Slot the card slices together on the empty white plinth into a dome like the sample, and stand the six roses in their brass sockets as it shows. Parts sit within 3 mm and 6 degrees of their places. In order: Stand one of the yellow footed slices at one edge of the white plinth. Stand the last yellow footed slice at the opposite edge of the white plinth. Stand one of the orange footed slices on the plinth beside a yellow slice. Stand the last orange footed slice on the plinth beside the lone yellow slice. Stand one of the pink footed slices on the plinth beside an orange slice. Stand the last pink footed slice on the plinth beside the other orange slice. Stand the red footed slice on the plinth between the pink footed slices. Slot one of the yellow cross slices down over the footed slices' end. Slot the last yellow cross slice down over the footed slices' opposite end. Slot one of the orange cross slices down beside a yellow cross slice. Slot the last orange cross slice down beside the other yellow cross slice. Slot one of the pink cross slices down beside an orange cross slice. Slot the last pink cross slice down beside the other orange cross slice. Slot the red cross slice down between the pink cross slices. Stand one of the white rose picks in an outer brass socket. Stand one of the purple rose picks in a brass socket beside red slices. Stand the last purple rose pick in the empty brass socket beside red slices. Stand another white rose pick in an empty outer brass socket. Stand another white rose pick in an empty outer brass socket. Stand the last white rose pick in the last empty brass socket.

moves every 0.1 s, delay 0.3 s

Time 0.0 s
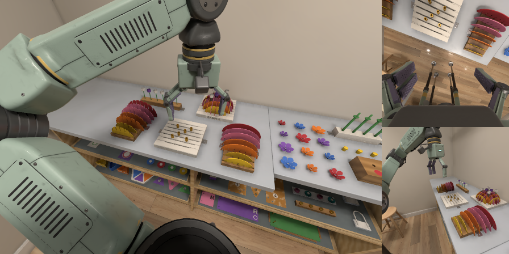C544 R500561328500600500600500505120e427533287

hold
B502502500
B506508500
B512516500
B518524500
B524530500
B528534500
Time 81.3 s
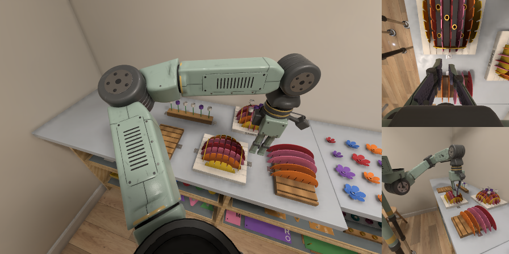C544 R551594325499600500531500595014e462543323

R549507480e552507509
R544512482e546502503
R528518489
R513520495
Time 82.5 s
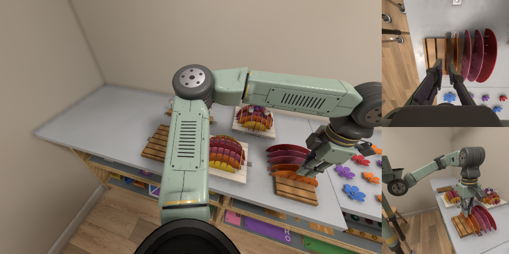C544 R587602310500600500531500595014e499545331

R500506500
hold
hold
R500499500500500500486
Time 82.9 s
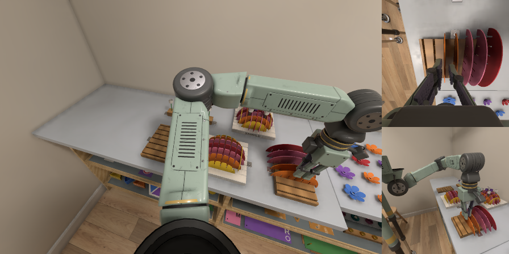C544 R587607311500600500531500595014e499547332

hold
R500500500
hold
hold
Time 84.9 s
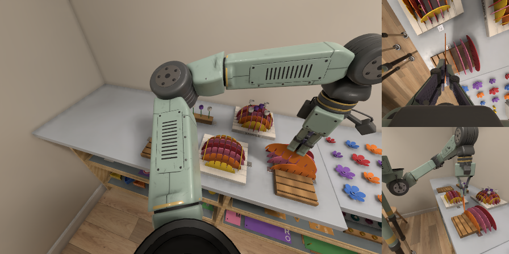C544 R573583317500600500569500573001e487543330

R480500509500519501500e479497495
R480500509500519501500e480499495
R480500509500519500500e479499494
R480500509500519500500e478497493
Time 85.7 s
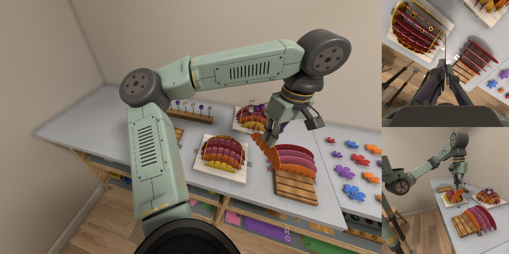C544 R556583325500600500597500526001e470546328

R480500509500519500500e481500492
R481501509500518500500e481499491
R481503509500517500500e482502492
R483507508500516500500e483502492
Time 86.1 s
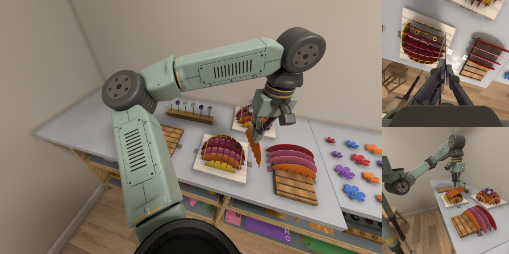C544 R549583328500600500600500502001e462546325

R487511506500513500500e486498491
R492512503500508501500e490499494
R496509501e495502498
R499503501500501500500e498501500
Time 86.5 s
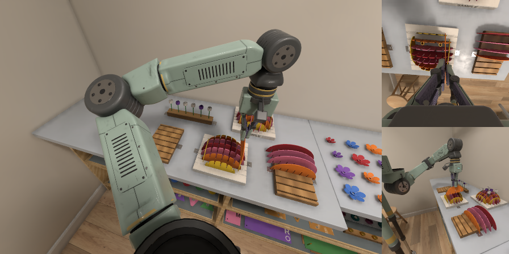C544 R540585332500600500597500474001e454547321

hold
hold
R500506500
R500511501
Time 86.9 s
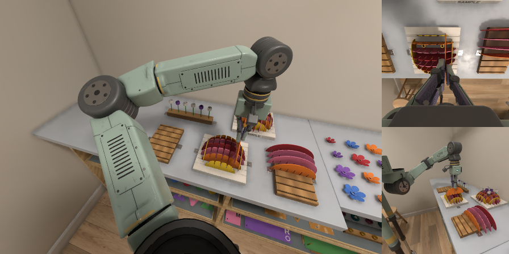C544 R538588333500600500595500469001e451547320

R500515501
R500516500
R500517500
R500517500
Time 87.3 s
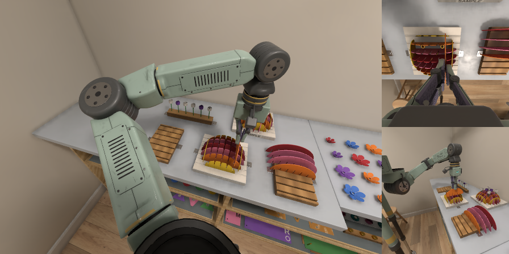C544 R538591333500600500595500469001e451548320

R500517500
R501515500
R500510500
hold
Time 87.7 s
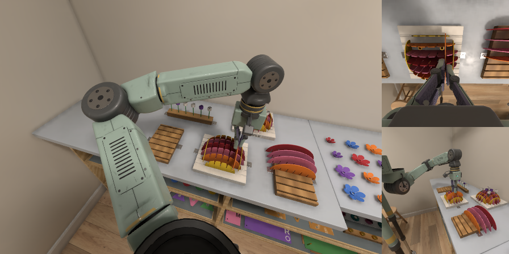C544 R539598333500600500595500469001e450551321

hold
hold
R500500500500500500510
hold
R500497500500500500503
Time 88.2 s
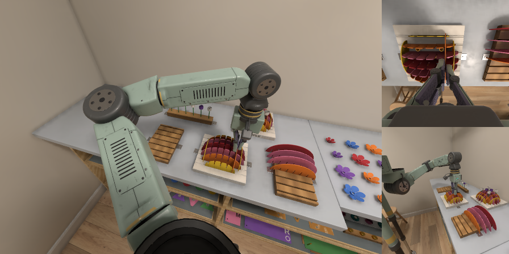C544 R539601333500600500595500469001e450553321

R499493500
R499492500500500500496
R500493500
R500496500500488500500
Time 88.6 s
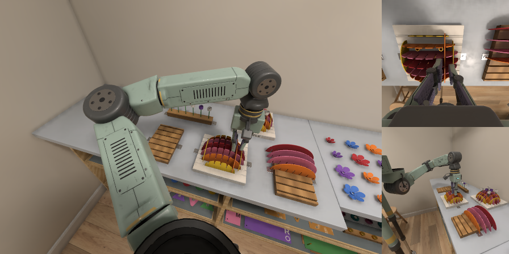C544 R539601333500600500595500469014e450553321

R501498500500468500500
R500500500500452500500
R500500500500448500500
R500500500500447500500e500489495
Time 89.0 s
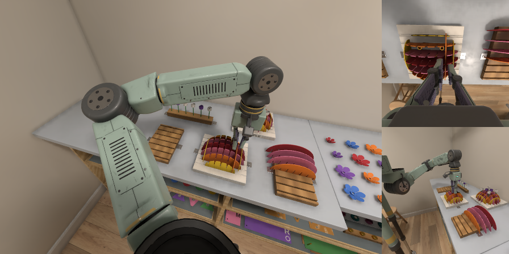C544 R539598333500600500597500475010e450551321

R500500500500447500500e500494497
R500500500500446500500e500501500
R500500500500447500500e500498499
R500502500500458500500
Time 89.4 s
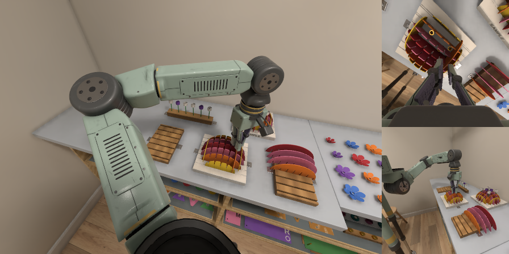C544 R539598333500600500589500546010e450544318

R500504500500479500500
R500507500
R500508501
R500508500
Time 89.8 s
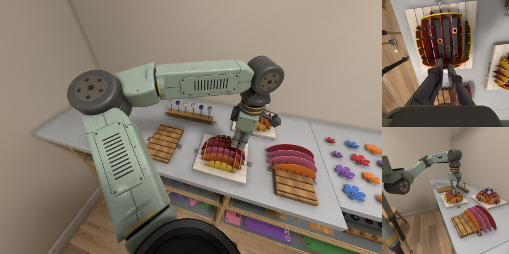C544 R539598333500600500541500591010e450542317

R500508500
R500507500
hold
hold
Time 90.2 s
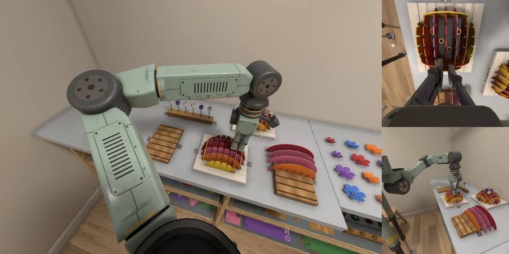C544 R539601333500600500531500595010e450543317

R501493499
R504484498
R518480494e516504512
R532484490500500500504e529507520
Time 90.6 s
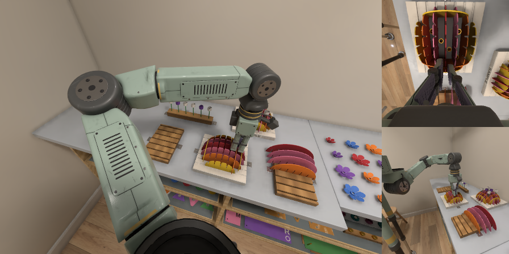C544 R539602333500600500531500595010e450543317

R544491487
R549496485
R550499484
R551500484e551508518
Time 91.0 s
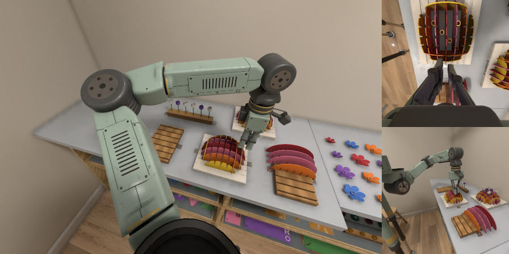C544 R546595331500600500531500595011e456544321

R550501484e551512516
R549502484e550505509
R546507485
R540513488
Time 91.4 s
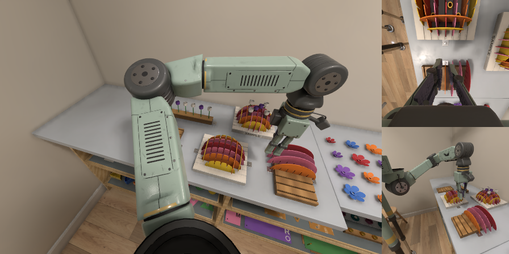C544 R567594324499600500531500595014e477542328

R526518493500501499500
R511519496
R501513499
hold
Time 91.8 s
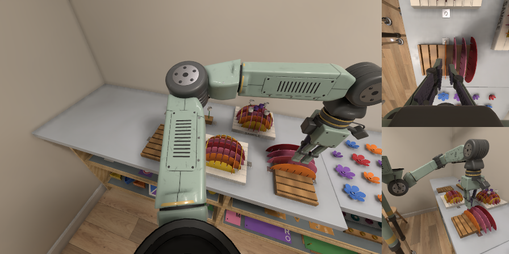C544 R586597318499600500531500595014e497544331

R500500501
hold
R500501500
R500506501
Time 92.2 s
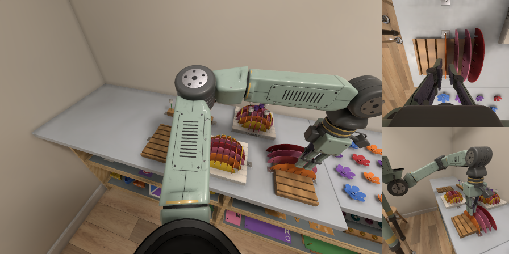C544 R589602317500600500532500595014e500546331

R499510501
R499511501
R500510500
R500507500
hold
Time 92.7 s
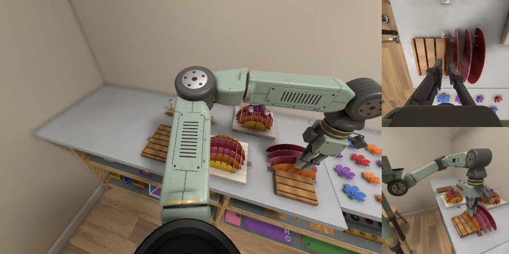C544 R589604317500600500532500595014e500547332

hold
R500499500500500500486
hold
hold
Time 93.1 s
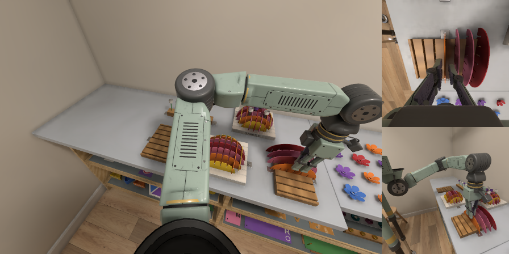C544 R589607317500600500532500595014e500548332

hold
R500499500
R500490500
R500479500
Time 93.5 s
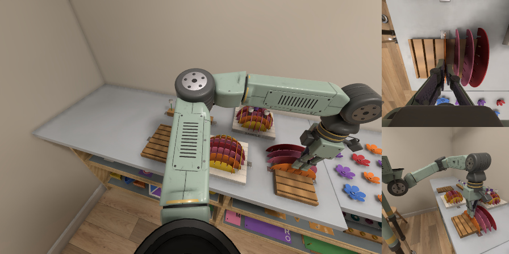C544 R589607317500600500532500595002e500548332

R498465501500498500500
R494458502500496500500
R487458504500491500500
R479465506500487500500
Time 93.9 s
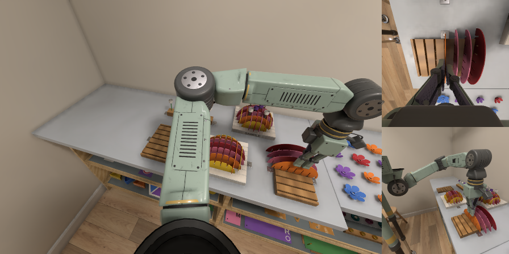C544 R589603317500600500532500595001e499546332

R473477508500483501500
R470487509500481501500e473499498
R471495510500481500500e474511503
R471499510500482500500e473508500
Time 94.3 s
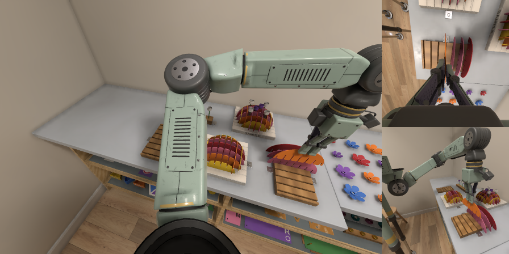C544 R584586319501600500520500598001e494538328

R470501509500481501500
R470500508500481501500
R471500509500482500500
R471500509499482500500
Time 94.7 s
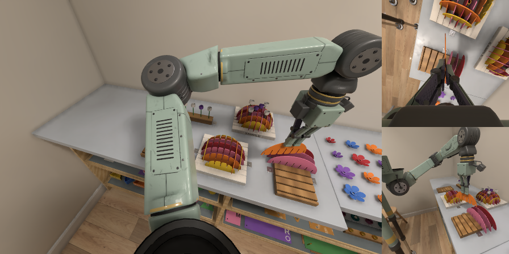C544 R573583322501600500495500600001e482539328

R470500510499481500500
R471500510500481501500
R471500509500482501500
R470500509500481500500
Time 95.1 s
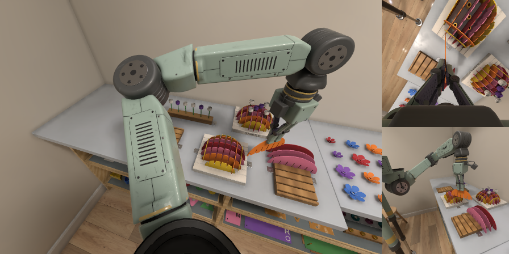C544 R558583327501600500465500594001e469538324

R470500509500481500500
R470500509500481501500
R471500509500482501500
R470500509500481500500
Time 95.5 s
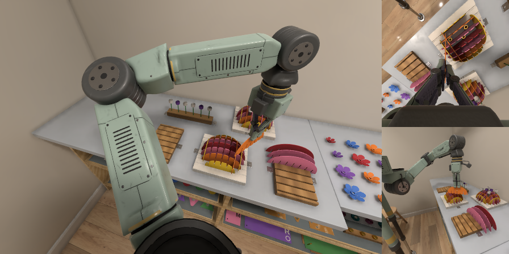C544 R545583331501600500440500580001e457537318

R471500509500481500500
R471500509500482500500
R471503509500482501500
R474506508500484501500
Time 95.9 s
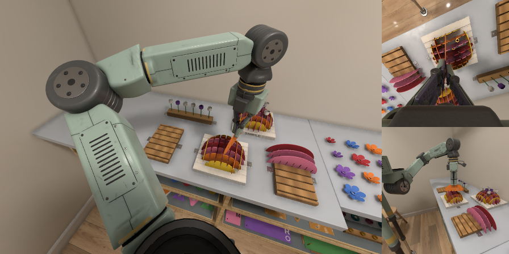C544 R533583335500600500420500561001e446536311

R481511506500488500500
R488513504500492500500
R495509502
hold
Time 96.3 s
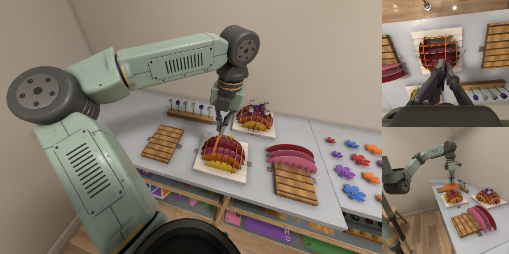C544 R521584339500600500407500538001e438536304

hold
R500500500
R500501500
R500506501
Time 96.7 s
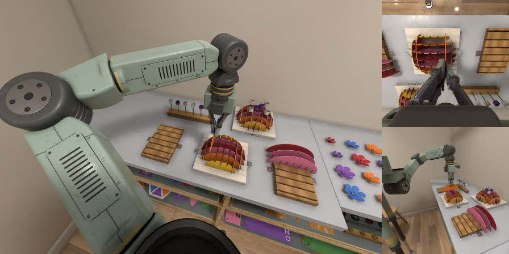C544 R518588340500600500405500531001e436537302

R500511501
R500514501
R500516500
R500518500e497510504
R500519500
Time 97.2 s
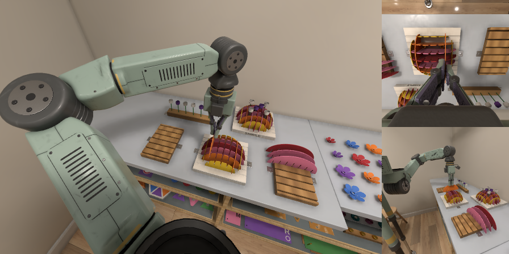C544 R518590340500600500405500531001e436538303

R500518500
R500516500
R500510500
hold
